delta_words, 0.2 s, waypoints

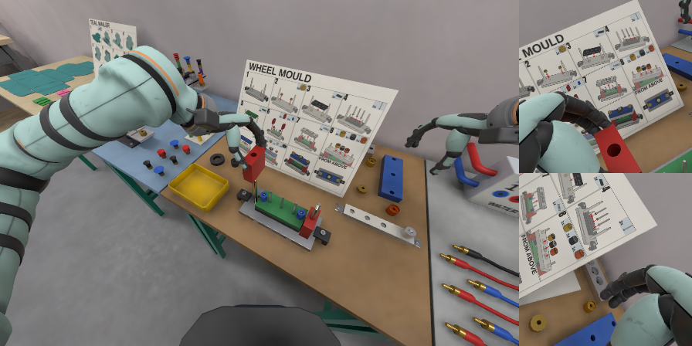R 337 251 256, -1 100 0, 1 0 100, 65, tips 12 1 104, 20 78 105, 5 78 105. L -14 251 259, 38 90 -21, -50 0 -87, 49, tips 13 -7 105, 20 -69 105, 5 -69 105. Base. Head 1 39. Camera 1302, 0 77 64, 100 0 0

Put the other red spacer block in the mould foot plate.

R right 0 close 1t500499500i500501500m500500500 L down 8 tipleft 1 close 15t504457486i498524495m500521495 B500500500 E501500
